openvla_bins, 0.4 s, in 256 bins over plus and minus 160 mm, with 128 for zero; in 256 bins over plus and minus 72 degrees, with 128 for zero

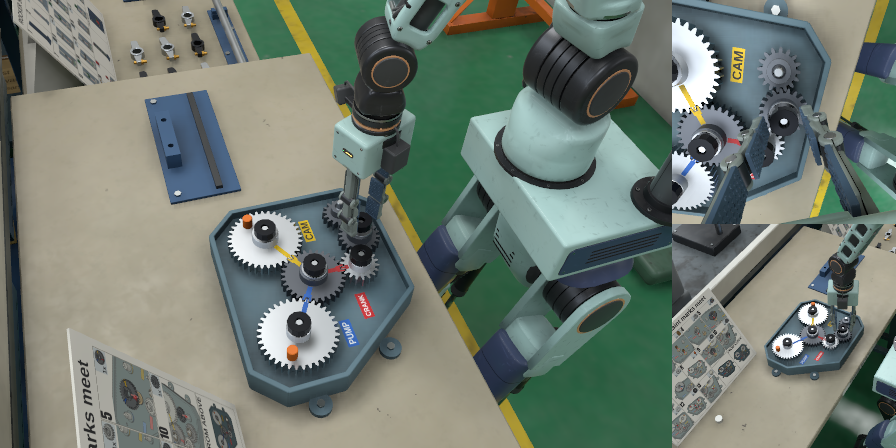R 39 -16 980, -7 65 76, 71 -50 49, 40. Base. Camera 828, 7 -65 -75

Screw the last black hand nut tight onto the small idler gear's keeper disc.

128 128 128 128 128 128 34 128 128 128
